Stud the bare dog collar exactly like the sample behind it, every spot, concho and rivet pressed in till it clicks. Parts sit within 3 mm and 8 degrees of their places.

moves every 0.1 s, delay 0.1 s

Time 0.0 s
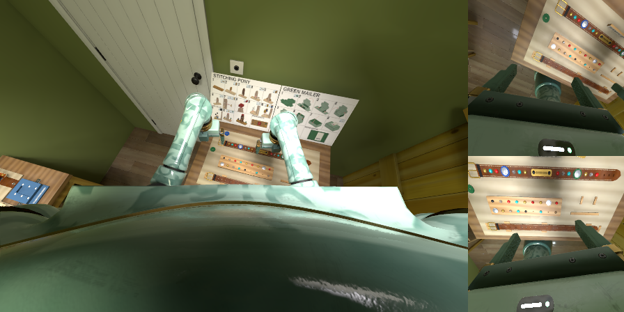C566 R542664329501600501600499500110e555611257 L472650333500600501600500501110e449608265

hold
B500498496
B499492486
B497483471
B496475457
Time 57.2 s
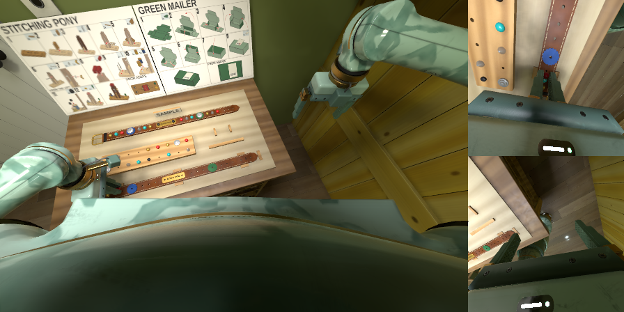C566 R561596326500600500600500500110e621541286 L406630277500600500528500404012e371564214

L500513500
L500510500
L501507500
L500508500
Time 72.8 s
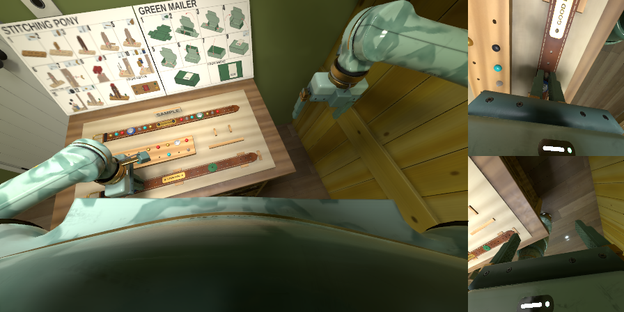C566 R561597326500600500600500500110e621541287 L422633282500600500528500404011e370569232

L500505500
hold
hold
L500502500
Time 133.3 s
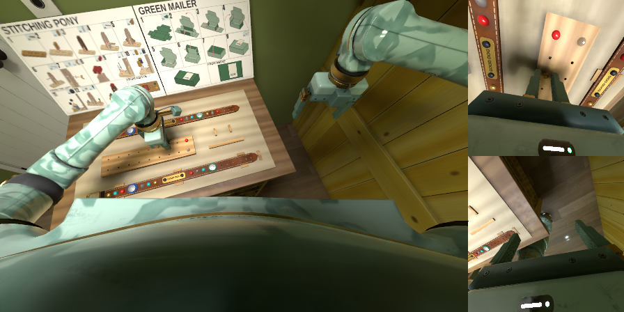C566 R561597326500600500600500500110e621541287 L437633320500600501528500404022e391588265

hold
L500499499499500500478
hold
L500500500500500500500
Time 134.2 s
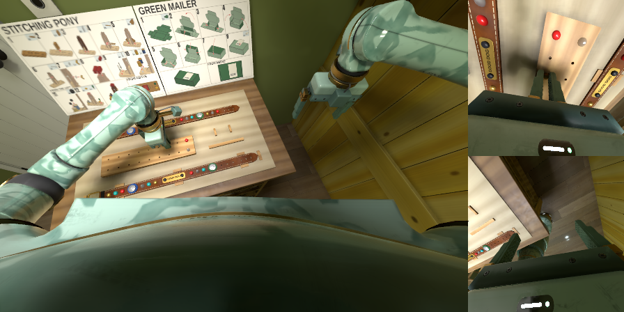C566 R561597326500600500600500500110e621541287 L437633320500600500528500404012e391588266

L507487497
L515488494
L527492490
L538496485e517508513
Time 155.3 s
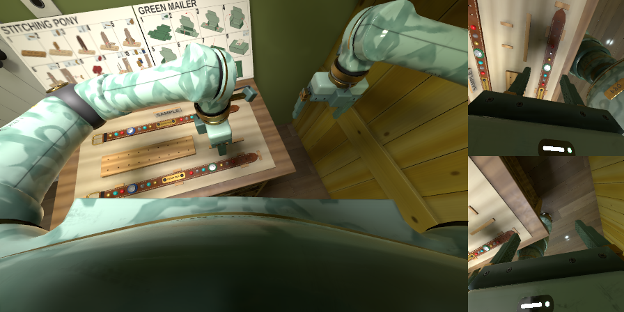C566 R561597326500600500600500500110e621541286 L489599304500600501528500404060e421565305

L499495500
hold
hold
hold
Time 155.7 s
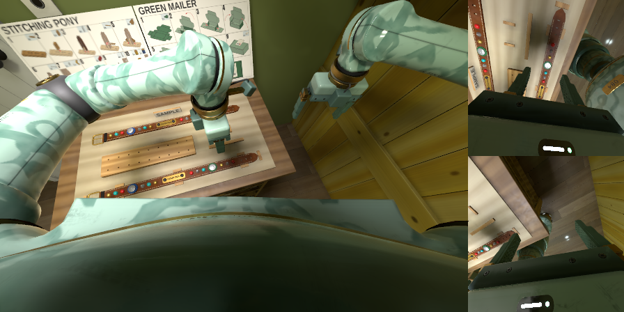C566 R561597326500600500600500500110e621541286 L489596305500600500528500404060e420562307

hold
hold
hold
hold
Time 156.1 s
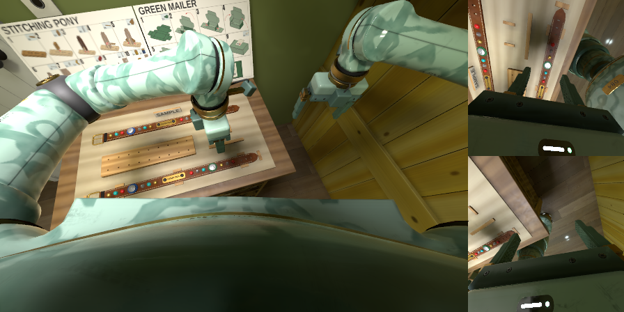C566 R561597326500600500600500500110e621541286 L489596305500600500528500404060e420562307

hold
hold
hold
hold
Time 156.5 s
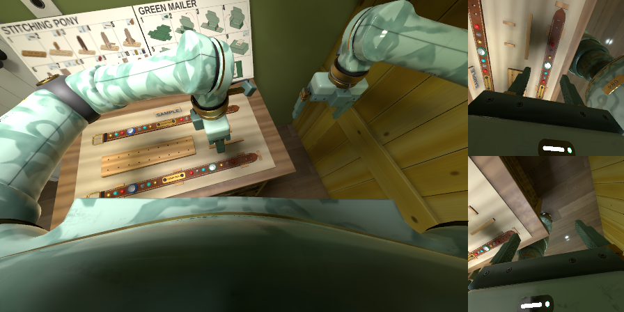C566 R561597326500600500600500500110e621541287 L489596305500600500528500404060e420562307

done
